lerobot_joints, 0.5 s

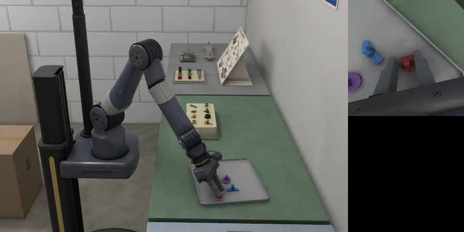R joints 34 41 99 39 11 132, 511 -275 29, 50 -20 -85, -37 -93 0, 27. Torso joints 526. Base. Camera 399 -1549 930, -4 90 -43, 100 4 0
{"j1.pos": 34.2, "j2.pos": 41.2, "j3.pos": 98.8, "j4.pos": 38.5, "j5.pos": 10.6, "j6.pos": 131.5, "grip.pos": 24, "t1.pos": 526.1, "forward.pos": 0.0, "left.pos": 0.0, "turn_left.pos": 0.0}

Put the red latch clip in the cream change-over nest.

{"j1.pos": 34.1, "j2.pos": 41.2, "j3.pos": 98.6, "j4.pos": 36.8, "j5.pos": 10.6, "j6.pos": 133.5, "grip.pos": 0, "t1.pos": 526.1, "forward.pos": 0.0, "left.pos": 0.0, "turn_left.pos": 0.0}
